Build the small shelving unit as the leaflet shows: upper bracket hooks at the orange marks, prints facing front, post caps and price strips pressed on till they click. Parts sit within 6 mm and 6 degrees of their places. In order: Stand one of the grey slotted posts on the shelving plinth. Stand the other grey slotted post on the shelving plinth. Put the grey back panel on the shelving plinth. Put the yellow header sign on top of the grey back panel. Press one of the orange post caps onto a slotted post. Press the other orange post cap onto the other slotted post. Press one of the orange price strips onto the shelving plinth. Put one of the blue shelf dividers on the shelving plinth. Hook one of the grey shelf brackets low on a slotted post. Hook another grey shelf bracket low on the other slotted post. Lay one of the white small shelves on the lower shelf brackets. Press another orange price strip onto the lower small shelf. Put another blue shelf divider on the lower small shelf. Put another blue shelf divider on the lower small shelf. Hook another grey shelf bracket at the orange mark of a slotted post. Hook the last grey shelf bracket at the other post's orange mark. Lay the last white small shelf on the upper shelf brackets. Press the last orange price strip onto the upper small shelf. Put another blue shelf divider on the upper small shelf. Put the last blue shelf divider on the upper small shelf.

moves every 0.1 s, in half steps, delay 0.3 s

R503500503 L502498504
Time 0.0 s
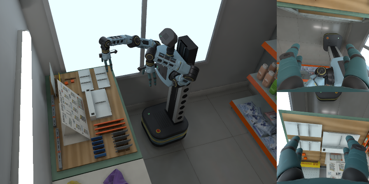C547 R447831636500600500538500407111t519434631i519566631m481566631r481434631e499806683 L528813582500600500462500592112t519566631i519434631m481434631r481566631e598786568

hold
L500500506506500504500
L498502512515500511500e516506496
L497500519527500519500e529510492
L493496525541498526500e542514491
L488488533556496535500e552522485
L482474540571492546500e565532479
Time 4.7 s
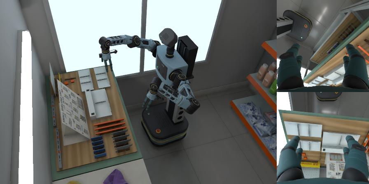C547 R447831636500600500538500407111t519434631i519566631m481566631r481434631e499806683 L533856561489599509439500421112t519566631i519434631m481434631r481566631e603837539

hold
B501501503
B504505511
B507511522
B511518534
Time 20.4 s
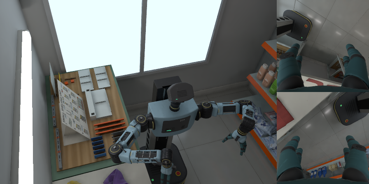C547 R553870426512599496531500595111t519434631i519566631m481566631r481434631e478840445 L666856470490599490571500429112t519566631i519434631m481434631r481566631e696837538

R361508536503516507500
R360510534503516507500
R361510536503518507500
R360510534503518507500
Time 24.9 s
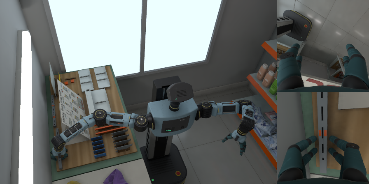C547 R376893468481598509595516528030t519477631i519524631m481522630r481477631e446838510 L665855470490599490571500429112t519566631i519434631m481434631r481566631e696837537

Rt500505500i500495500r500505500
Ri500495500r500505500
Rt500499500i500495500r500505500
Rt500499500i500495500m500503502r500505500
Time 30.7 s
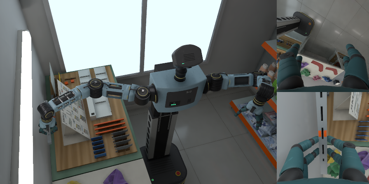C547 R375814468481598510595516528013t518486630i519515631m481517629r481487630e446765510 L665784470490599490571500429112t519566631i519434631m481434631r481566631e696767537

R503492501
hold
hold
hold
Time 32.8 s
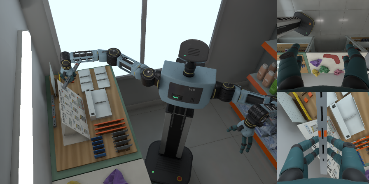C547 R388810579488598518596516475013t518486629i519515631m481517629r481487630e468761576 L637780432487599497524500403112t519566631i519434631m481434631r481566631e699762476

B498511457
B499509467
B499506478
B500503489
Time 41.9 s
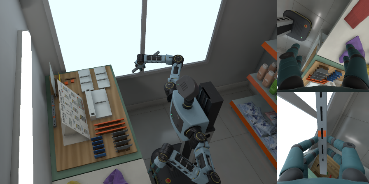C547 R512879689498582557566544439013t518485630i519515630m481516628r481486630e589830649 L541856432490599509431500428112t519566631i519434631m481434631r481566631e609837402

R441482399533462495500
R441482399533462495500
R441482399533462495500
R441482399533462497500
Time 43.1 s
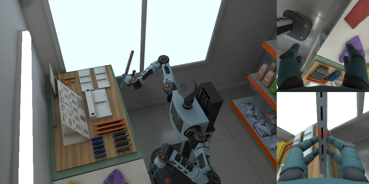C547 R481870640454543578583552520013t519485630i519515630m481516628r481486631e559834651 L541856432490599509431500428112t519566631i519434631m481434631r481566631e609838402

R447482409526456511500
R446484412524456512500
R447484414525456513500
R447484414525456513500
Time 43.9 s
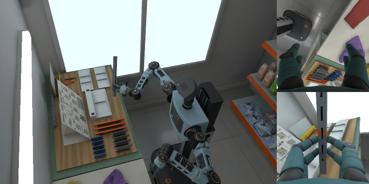C547 R461864610419516556556546569013t519485630i519515630m481516628r481486631e542847646 L541856432490599509431500428112t519566631i519434631m481434631r481566631e609838402

R445484415525454513500e479512487
R445482415525454513500e479512485
R445484415524454512500e478514483
R445482415524454512500
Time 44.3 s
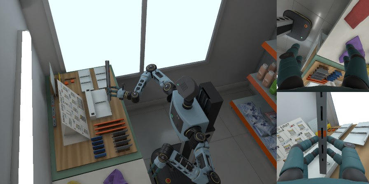C547 R452861595406504535534538586013t519485630i519515630m481515628r481486631e538852643 L541856432490599509431500428112t519566631i519434631m481434631r481566631e609838402

R445482415524454512500
R445482415524454512500
R445482415522454512500
R444482417522454512500
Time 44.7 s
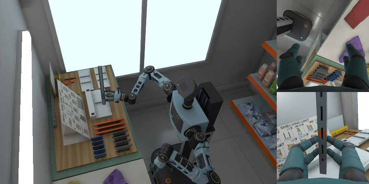C547 R442859580401494511509527596013t519485630i519515630m481515628r481486631e534854640 L541856432490599509431500428112t519566631i519434631m481434631r481566631e609838402

R445484421522456510500
R450490428522460510500
R464510446516470506500
R480528467510480504500
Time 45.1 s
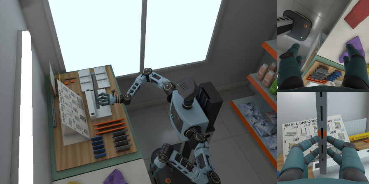C547 R432856565402488485483514598013t519485630i519514630m481515628r481486631e529856636 L541856432490599509431500428112t519566631i519434631m481434631r481566631e609838402

R492530486
hold
hold
hold
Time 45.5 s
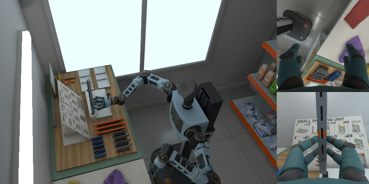C547 R426856554407486466465504594013t519485630i519514630m481515628r481486631e525859632 L541856431490599509431500428112t519566631i519434631m481434631r481566631e609838402

hold
Rt500524488m500464476r500538475
R499502503
R499508507503500501500
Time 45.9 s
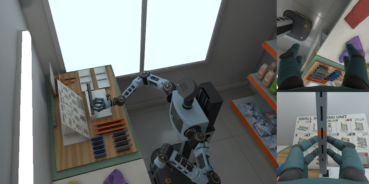C547 R425859553408486464463503593013t519485630i519514630m481515628r481486631e525860632 L541856432490599510431500428112t519566631i519434631m481434631r481566631e609838402

R497514508504500500500
R499518507
R500520504
R503522501
R503518501
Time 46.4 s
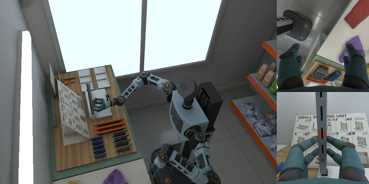C547 R425861554408486464463501593013t519485630i519514630m481515628r481486631e525860632 L541856432490599510431500428112t519566631i519434631m481434631r481566631e609838402

hold
hold
hold
hold
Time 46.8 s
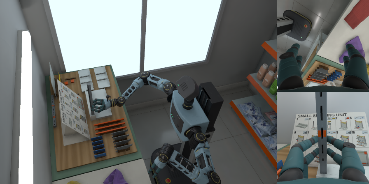C547 R425862554408485464463500593013t519485630i519514630m481516628r481486631e525861632 L542856431490599510431500428112t519566631i519434631m481434631r481566631e609838402

R504498500500502500500
hold
hold
R503510501
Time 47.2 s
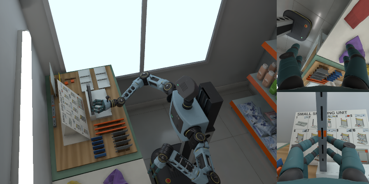C547 R425865554408486464463501593013t519485630i519514630m481515628r481486631e525861631 L541856432490599510431500428112t519566631i519434631m481434631r481566631e609838402

R503524501
R503538501
R501544502
R503544501
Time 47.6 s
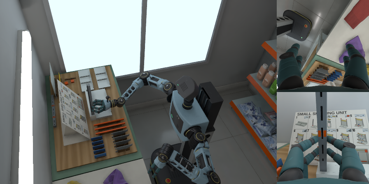C547 R425865554408486464464501593013t519485630i519514630m481516628r481486631e525861631 L541856432490599510431500428112t519566631i519434631m481434631r481566631e609838402

R503540501
R503530501
hold
hold
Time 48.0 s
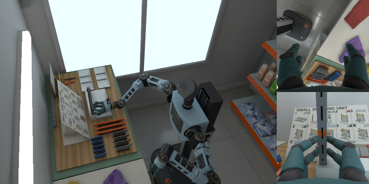C547 R424872554408486464464501593013t519485630i519515630m481515628r481486631e525864630 L541856432490599510431500428112t519566631i519434631m481434631r481566631e609838402

hold
hold
Rt500519492i500467479m500472484r500530483
Rt500507498i500487495m500490496r500511496
Rt500499500i500501500m500501500r500499500
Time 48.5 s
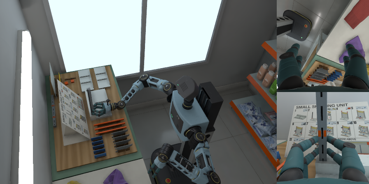C547 R424874554408486464464501593014t519485630i519515630m481516629r481486631e526865630 L541856432490599510431500428112t519566631i519434631m481434631r481566631e609838402

R503502501t500497500i500503500m500503500r500497500
Rt500495500i500504500m500504500r500495500
Rt500494500i500506500m500507501r500492500
Rt500494501i500506500m500508502
Rt500497501i500504500m500503502
R505498502m500500501r500498500
R518500506
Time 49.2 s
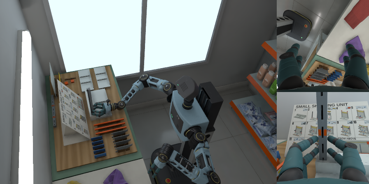C547 R425875554408487464464501593023t519480630i519520631m481521629r481481631e526865630 L541856432490599510431500428112t519566631i519434631m481434631r481566631e609838402

R533504512
R549506519
R559506523
R557506522
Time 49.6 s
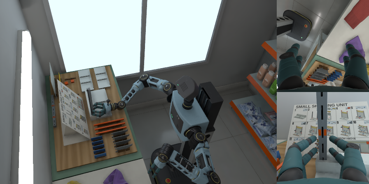C547 R425875555407487464464501593030t519477631i519524631m481524631r481477631e526865630 L541856432490599510431500428112t519566631i519434631m481434631r481566631e609838402

R548506517
R531504511
hold
hold
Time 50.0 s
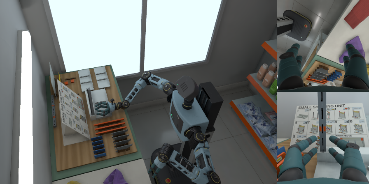C547 R434876558407487465464501593030t519477631i519524631m481523631r481477631e531863635 L541856432490599510431500428112t519566631i519434631m481434631r481566631e609838402

hold
hold
R510498504496504495500 L510500494502492499500
R518496506489510489500 L517500484506482500500
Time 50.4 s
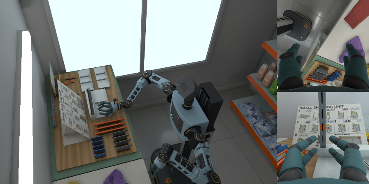C547 R437877559407487464464501593030t519477631i519524631m481523631r481477631e533862637 L541856432490599510431500428112t519566631i519434631m481434631r481566631e609838402

R527494508483518481500 L526500474513470499500
R534492510478522474500 L534500466514462498500
R541492511475526471500 L538500462516458498500
R542494513474528470500 L542500461518456497500
R544494512474528468500 L542500461518454497500
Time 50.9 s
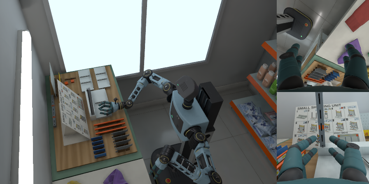C547 R439876560405490469469507595030t519477631i519524631m481523631r481477631e533861638 L543856430490599512437503422112t519566631i519434631m481434631r481566631e612838402

R542494513474528468500 L542500461518452497500
R543494515472528468500 L541500459518452497500
R543494515472530468500 L542500461518454497500
R542492513472530468500 L542500461518454497500
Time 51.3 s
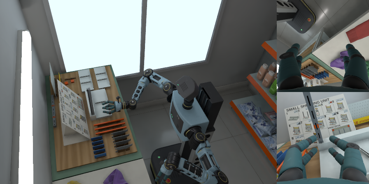C547 R446876562401503484485525596030t519477631i519524631m481523631r481476631e534860638 L549856423487597519458512410112t519566631i519434631m481434631r481566631e622840404

R542492513474530468500e482496488 L542500461517454495500
R542492513474528468500e482494488 L542500461517452495500e543512521
R540492514472528468500e482494488 L542500461518452497500
R541492515472530468500 L542500461518452497500
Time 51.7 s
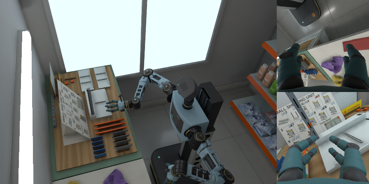C547 R452875565402519498506540591030t519477631i519524631m481523631r481476631e532860638 L556856417483595525483522404112t519566631i519434631m481434631r481566631e631842407

R541494515472530468500 L542500461518454497500
R541496515474530468500 L542500461518454497500
R541498515474528468500 L542500461518454497500
R541500515472528468500 L542500461518454497500e539494525
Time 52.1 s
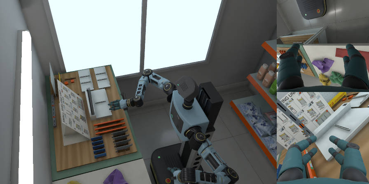C547 R459875567408537509528551581030t519477631i519524631m481523631r481476631e530859636 L562856410477593530510533406112t519566631i519434631m481434631r481566631e639844411

R539502516472530468500 L542500461517454495500e539490527
R539506516472530468500 L543500463517452495500
R539510516472530468500 L541500463518452497500
R539514516472530468500 L541500463516452498500
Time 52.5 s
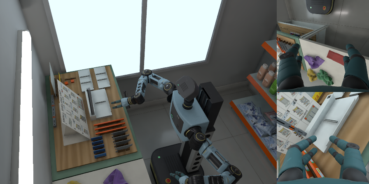C547 R466875570418555516549555567030t519477631i519524631m481523631r481476631e528858635 L569856403470590533534542416112t519566631i519434631m481434631r481566631e645844415

R539516516474530468500 L542500461516454498500
R540518518474528468500 L543500463518454497500
R538518519474528468500 L543500463518454497500
R538520519472528468500 L543500463518454497500
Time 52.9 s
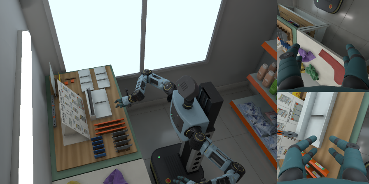C547 R473877572432571518569554549030t519477631i519524631m481523631r481476631e527857634 L575856397463587533556549433112t519566631i519434631m481434631r481566631e651843419

R540520518471528467500 L543500463518454497500
R540520518471530467500 L542500461518452497500
R540520518474530468500 L542500461519452499500t500495500i500505500m500505500r500495500
R538520519474528468500 L543500463519454499500
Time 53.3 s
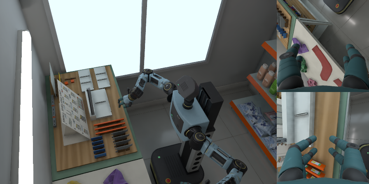C547 R479880575449584515584546529030t519477631i519524631m481523631r481476631e529856636 L582857390456584532571554456112t519566631i519434631m481434631r481566631e654843423

R538520519474528468500 L541500463520454500500t500495500i500505500m500505500r500495500
R540522518472528468500 L543500463520454500500t500496500i500504500m500504500r500496500
R540522518472528468500 L542500461520454502500t500495500i500505500m500505500r500496500
R538522519472528468500 L542500461520454502500r500496500
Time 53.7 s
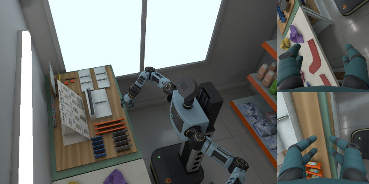C547 R486884577467594508594532508030t519477631i519524631m481523631r481476631e534854640 L588857384449581528580557483109t519562631i519437631m481437631r481563631e657842426

R536520518474526470500 L542502461521454504500t500496500i500504500m500504500r500496500
R530516514478522474500 L543502463522456506500t500496500i500504500m500504500r500496500
R522512512483516481500 L543502463522456506500t500496500i500504500m500504500r500496500
R514506507488510488500 L542500461522456506500t500496500i500504500m500504500r500496500
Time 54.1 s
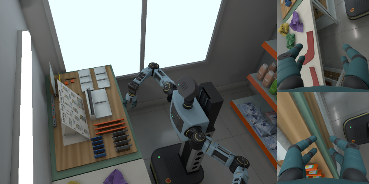C547 R493888580485599497598515489030t519477631i519524631m481523631r481476631e541847645 L595857377441577523581558511098t519557631i519443631m481443631r481558631e659842428

L542500461522454506500t500496500i500504500m500504500r500496500
L540500462522454506500t500496500i500504500m500504500r500496500
L541500463522454506500t500496500i500504500m500504500r500496500
L541500463522456506500t500496500i500504500m500504500r500496500
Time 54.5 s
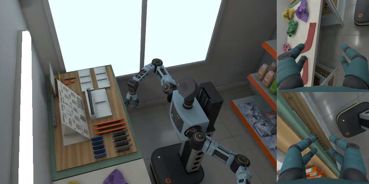C547 R497890582496599488597501478030t519477631i519524631m481523631r481476631e547840648 L602857370434573517573557538089t519552631i519447631m481447631r481553631e660842430

L543502463522456506500t500496500i500504500m500504500r500496500
L542500461522456506500t500495500i500504500m500504500r500496500
L540500462522454506500t500495500i500504500m500504500r500496500
L540500462522454506500t500495500i500504500m500504500r500496500
